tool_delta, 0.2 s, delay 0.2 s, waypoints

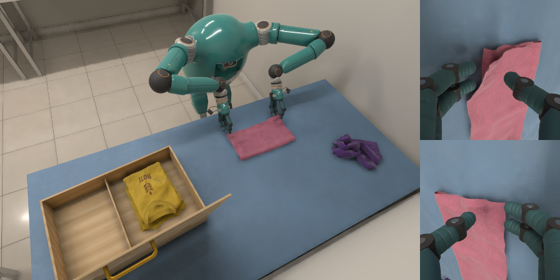R 144 982 759, 25 83 -50, -31 56 76, 33, tips 0 -26 146, 12 24 147, -12 24 147. L 429 982 870, 21 82 -53, 31 -57 -76, 32, tips 0 25 146, 12 -24 147, -12 -24 147. Base. Camera 1030, 4 82 57, 100 -5 0

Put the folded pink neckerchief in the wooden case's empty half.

R496502489498501500504t500498500i500502500m500502500 L502500488501500500504t500502500i500499500m500498500 B500500500
